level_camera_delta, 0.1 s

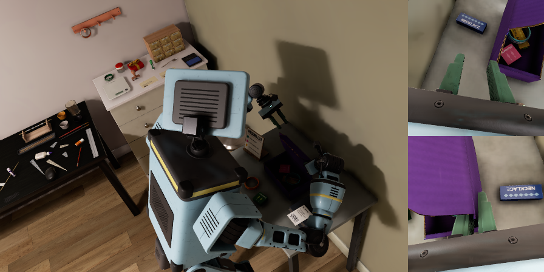R 201 1240 964, -30 71 64, 89 -2 45, 7. L 126 1194 1192, 47 69 -54, -82 13 -55, 34. Base. Camera 1392, -16 70 70, 98 22 0

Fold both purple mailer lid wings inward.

R500500500500500500499 L509531494501498498508 B500500500
